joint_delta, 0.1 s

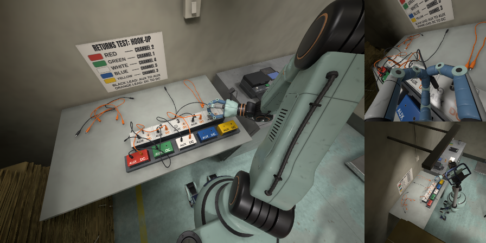R joints 43 27 133 84 78 -16, 384 -64 997, 60 73 -32, 21 -54 -82, 0, tips 0 -1 133, 11 5 134, -8 6 132. Torso joints 268. Base. Camera 39 189 1503, 51 -17 -85, -31 -95 0

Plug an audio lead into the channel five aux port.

R497511499504497490500t500511491i484492488m513491489 B500500500
